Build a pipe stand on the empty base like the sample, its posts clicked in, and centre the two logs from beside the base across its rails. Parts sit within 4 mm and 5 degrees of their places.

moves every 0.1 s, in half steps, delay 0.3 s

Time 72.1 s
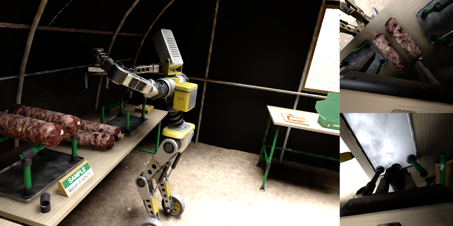C517 R426629746500600500407500536035e490565778 L399586618500600500411500455110e441551563

L500500500 B500500548
B500500534
L499500503 B500500517
R500500504 B498500510
B494500520
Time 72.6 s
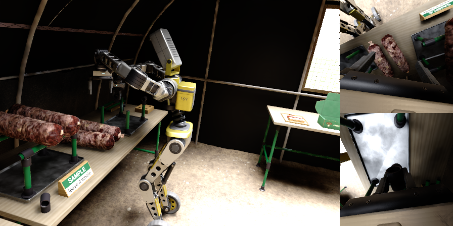C517 R409628721500600500401500513035e464564767 L412586591500600500424500436110e466551548

R502500499 B490500536
B488500544
L501500497 B490499539
B494499522
hold
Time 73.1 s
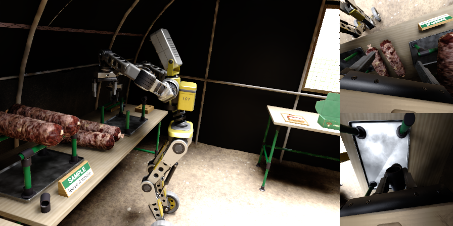C517 R406629711500600500400500504035e457564762 L421586582500600500430500429110e478551543

L497500504
hold
hold
R501500502
hold
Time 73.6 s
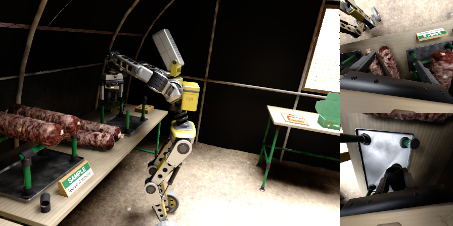C517 R406629702500600500400500497035e453564756 L430586574500600500435500424110e490551540

R500500500
hold
hold
R499496498500502500500
R490482485500514500500
R476468469500526500500
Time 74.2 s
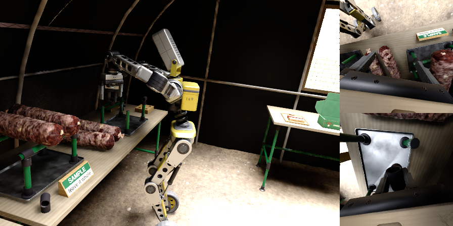C517 R406629702500600500400500497035e453565757 L430586575500600500435500424110e490551540

R457464452500540500500
R443470441500550500500
R446484446500544500500
R459498460500530500500
R478506482498516501500
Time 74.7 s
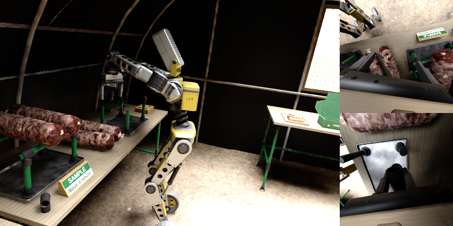C517 R399622694500600500402500521035e449562749 L430586575500600500435500424110e490551540

R491512495
R498508501501500502500
hold
hold
hold
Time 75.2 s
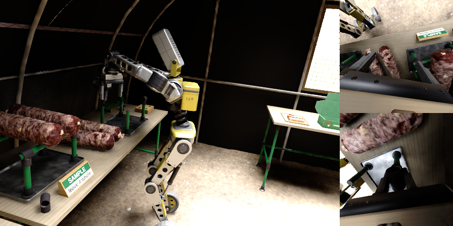C517 R391623687500600500408500540035e444563736 L430586575500600500435500424110e490551540

R498512501
R498524501
R498528501
R500524500
R500522500
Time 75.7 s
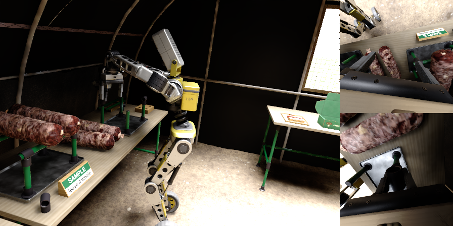C517 R391624687500600500408500540035e444564736 L430586575500600500435500424110e490551540

R500524500
R500526500
R501526502
R500520500
R500514500
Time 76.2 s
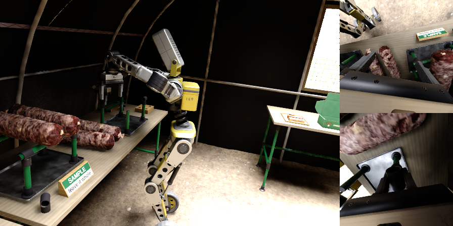C517 R391631687500600500408500540035e443567736 L430586575500600500435500424110e490551540

hold
hold
R500504500500500500525
hold
hold
hold
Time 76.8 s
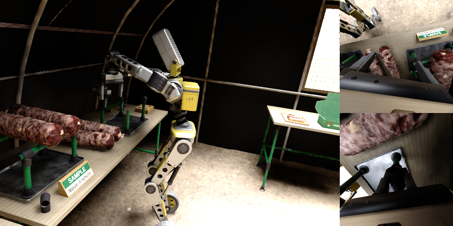C517 R391635687500600500408500540035e443569736 L430586575500600500435500424110e490551540

R500494500
R500472500
R501448502
R502428508
R500420522502500499503
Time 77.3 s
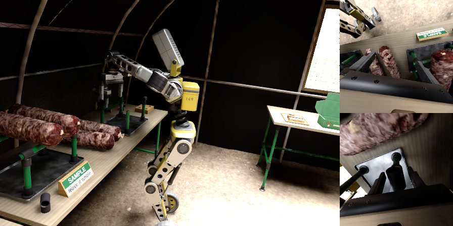C517 R391634687500600500408500540060e443569736 L430586575500600500435500424110e490551540

R501444553504494498500
R501474581506486499503e521480543
R502496601509484500500
R502506610509484500504
R502512612511482499500
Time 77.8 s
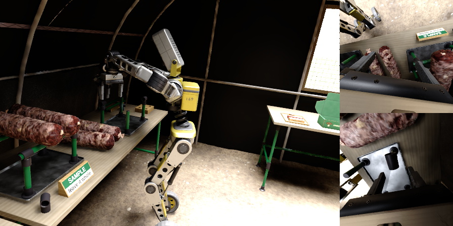C517 R391618696500600502407499537066e445562740 L430586574500600500435500424110e490551540

R504514611511482499503
R504514611511482499500
R504514611511482499504
R507516612511482499500
R509518611511480499500e533506542
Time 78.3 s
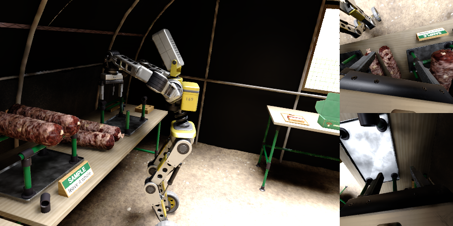C517 R392620726499599511402497520073e453562756 L430586575500600500435500424110e490551540

R508522609511480499500e536504538
R510522608509484500500
R511526608509484500500
R513530607511484499500
R515532606511482499500
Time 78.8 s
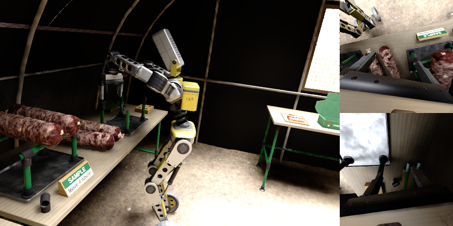C517 R393625757496598520400496502077e462564768 L430586575500600500435500424110e490551540

R518536602509482500500
R521542601512482501500
R523544600512480501500
R524546597511478499500
R524546597512480501500
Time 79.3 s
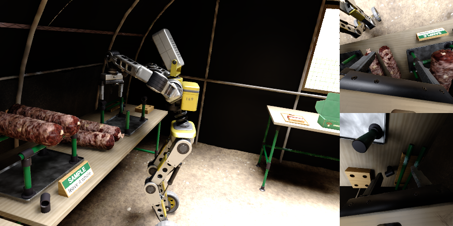C517 R398634786493596528401497485077e472569777 L430586575500600500435500424110e490551540

R523546595512480501500
R521546585511482499500
R514548558507488501500
R507548528504494500500e495514498
R502536510e487508495
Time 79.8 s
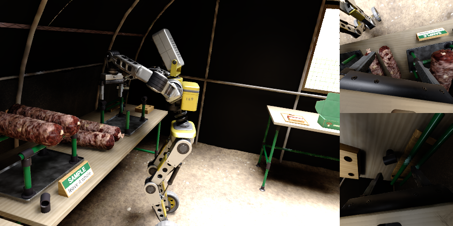C517 R404647813486592536406499466077e480576783 L430586575500600500435500424110e490551540

R498520501
R499508498
R500502500
hold
R500500500
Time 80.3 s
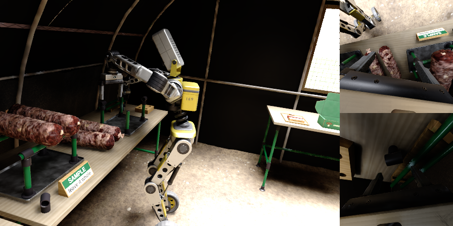C517 R405657819485591538408500462077e479579782 L430586575500600500435500424110e490551540

R500502500500500500497
R500518500
R499538498498500501494
R502552499
R500558500500498500496
R499552498
R500540500
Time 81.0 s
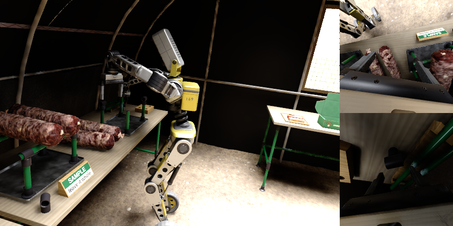C517 R405661819484591537408500462070e478581781 L430586575500600500435500424110e490551540

R500522500
hold
hold
R500500500500500500472
hold
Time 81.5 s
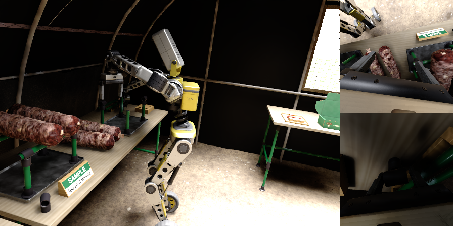C517 R405673819484592537408500461066e474587779 L430586575500600500435500424110e490551540

hold
hold
hold
hold
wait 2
R500476500500500500490
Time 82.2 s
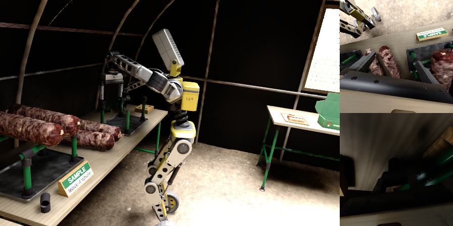C517 R405673819484591537408500461047e474587779 L430586575500600500435500424110e490551540

R501448497
R503420492
R507406486
R510402475
R515406462
R521414446e543468515
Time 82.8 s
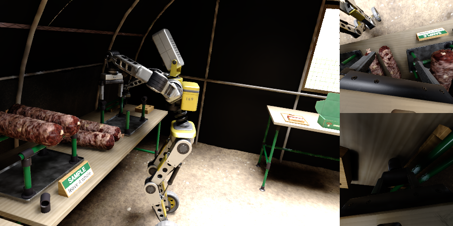C517 R406663818484591537408500461048e478582782 L430586575500600500435500424110e490551540

R524424435
R528438424
R533450416
R534462408
R537470405
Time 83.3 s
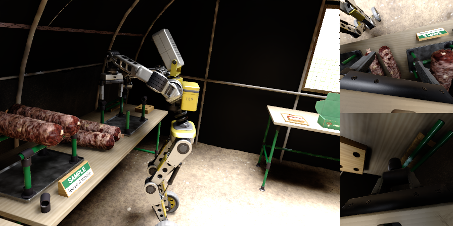C517 R410638806484591537408500461048e490573787 L430586575500600500435500424110e490551540

R535478401
R534482400
R531484399
R531486397e471480490
R528488396e463476487
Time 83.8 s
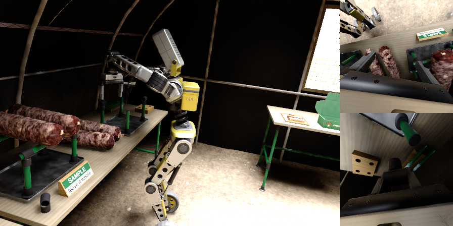C517 R420627781484591538408500461048e496573788 L430586575500600500435500424110e490551540

R525488395497494499500e455474479
R521490395497480499500e453474476
R518492394499466498500e453476476
R515494393499458498500e450472470
R513494392500458500500
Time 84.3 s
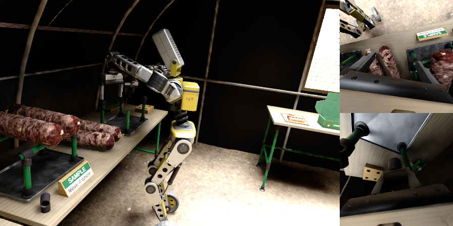C517 R428622753483591537409499459048e487568785 L430586575500600500435500424110e490551540

R513494392500458500500
R510498391497458499500
R508498392497458499500
R507498390500458500500
R507498390500460500500e441476422
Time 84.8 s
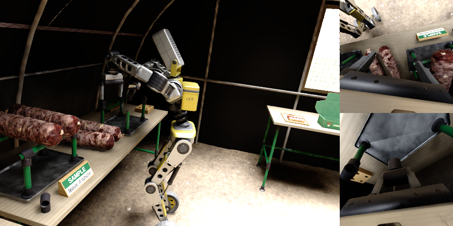C517 R433620724471591529430500429048e472560775 L430586575500600500435500424110e490551540

R507500390499460498500e447478421
R509498394500460500500e452486423
R507498399498462501500e460492426
R505502418498468501500
R506504442500478500500
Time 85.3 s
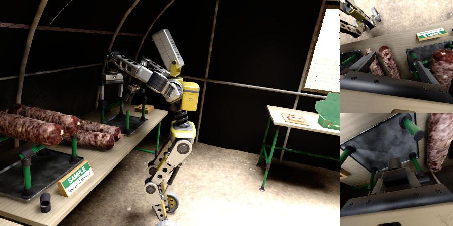C517 R435620693463591516462500407048e455554755 L430586574500600500435500424110e490551540

R503508470500488500500
R500512491
hold
hold
R500500500
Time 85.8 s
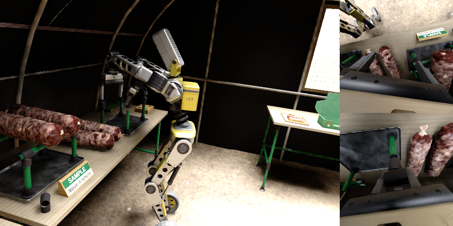C517 R437621674460591506487501401048e448553740 L430586574500600500435500424110e490551540

hold
R501502502
R501512502
R499524503
R499526503
R501524502
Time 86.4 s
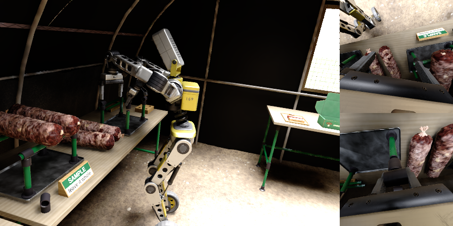C517 R437622674460591505487500401048e448554740 L430586575500600500435500424110e490551540

R502522499
R502524499
R500526500
R500526500
R500520500
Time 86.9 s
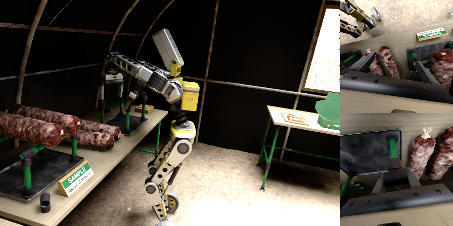C517 R437629674459591506487500401048e446558739 L430586575500600500435500424110e490551540

R500514500
hold
hold
R500502500500500500524
hold
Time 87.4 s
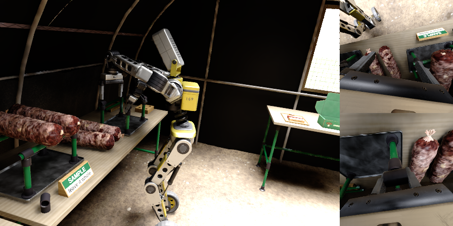C517 R437635674459591505487500401048e445561738 L430586575500600500435500424110e490551540

hold
hold
R500496500
R500476500
R498452501
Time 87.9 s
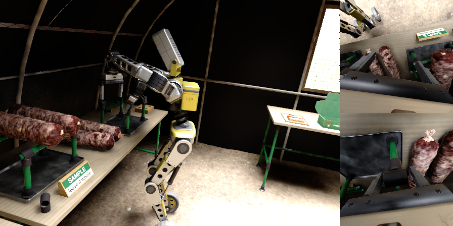C517 R437635674460591505487500401072e445562738 L430586575500600500435500424110e490551540

R495440503
R486442507500500500494
R462460523
R441484535e521496548
R442504536
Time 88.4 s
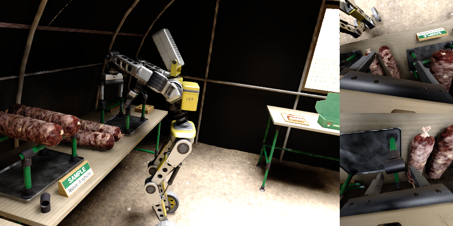C517 R436624675459591505487500401071e447557740 L430586575500600500435500424110e490551540

R457512530
R478510515
R494504505
hold
hold
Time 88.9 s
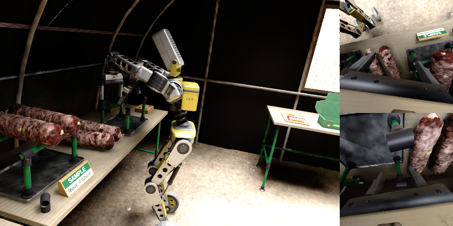C517 R424622682460591505487500401066e451556750 L430586575500600500435500424110e490551540

hold
B500500504
B500500511
B500500519
B500500526
R499500498 L502500499 B500500534
B500500541
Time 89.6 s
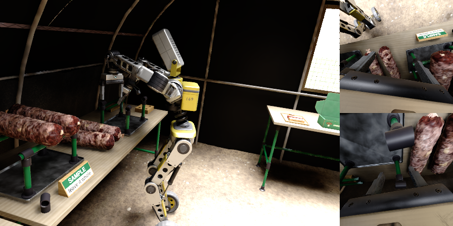C517 R423623681459591505489500401066e450557749 L431586573500600500436500423110e492551540

R501500497 L501500497 B500500547
B500500553
B500500559
B500500565
B500500569
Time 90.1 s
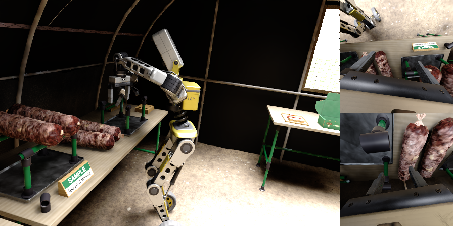C517 R421623666459591499503500400066e438557737 L444586561500600500447500415110e509551536

B500500573
B500500576
R499500498 L502500499 B500500578
B500500580
B500500581
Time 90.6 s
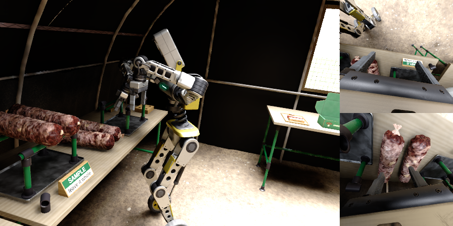C517 R423623640461591489528500404066e422557712 L472586543500600500471500404110e541551536

B500500581
B500500581
B500500580
B500500578
R501500502 B500500575
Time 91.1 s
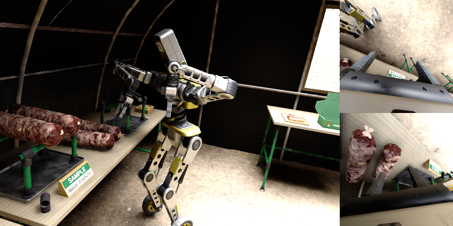C517 R435623609466591477556500417066e411557678 L511586532500600500501500400110e579552546

B500500571
B500500567
L498500501 B500500563
B500500558
B500500552
